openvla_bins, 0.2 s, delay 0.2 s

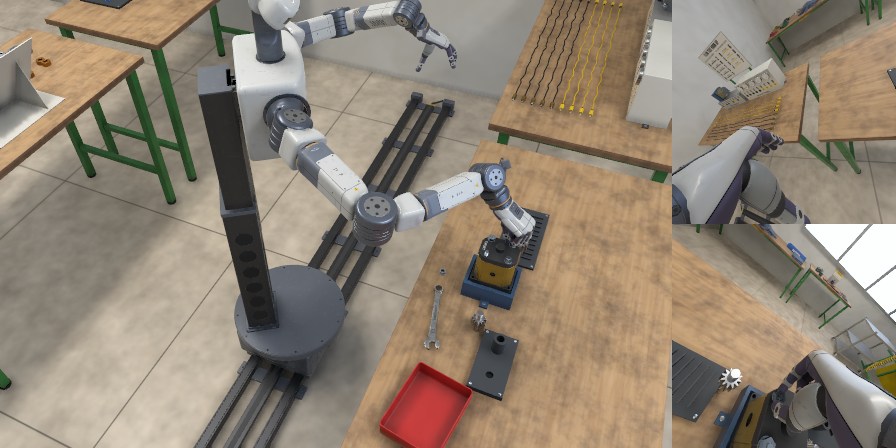R 472 46 1574, 2 69 72, 86 36 -37, 4, tips 15 34 124, 16 60 125, 6 44 67, -10 40 59, -21 40 53. L 329 -519 1953, 3 69 73, -99 14 -9, 96, tips 15 12 123, 21 -106 124, 4 -106 125, -13 -107 122, -28 -104 102. Base. Camera 1372, -3 -69 -73

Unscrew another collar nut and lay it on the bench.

128 128 128 127 85 84 0 128 128 128 128 128 128 128 128 128 128 128 128 128 128 128 128 128 128 128 128 128 255 128 128 128 128 128 128 128 128 128 128 128 128 128 128 128 128 128 128
